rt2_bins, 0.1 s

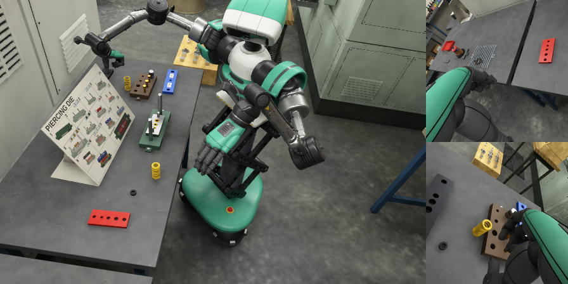R 454 -447 1029, -1 1 -100, -85 -53 0, 19, tips 17 23 106, 17 71 108, 6 44 74, -10 40 66, -21 39 60. L 500 339 1190, 0 0 -100, -100 0 0, 96, tips 15 12 123, 21 -106 124, 4 -106 125, -13 -107 122, -28 -104 102. Base. Camera 930 758 1849, -50 -50 -70, -78 62 11

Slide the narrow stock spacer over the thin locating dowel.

0 131 118 124 128 128 113 205 128 128 128 128 128 128 128 128 128 128 128 128 128 128 128 128 128 128 128 128 128 0 128 128 128 128 128 128 128 128 128 128 128 128 128 128 128 128 128 128
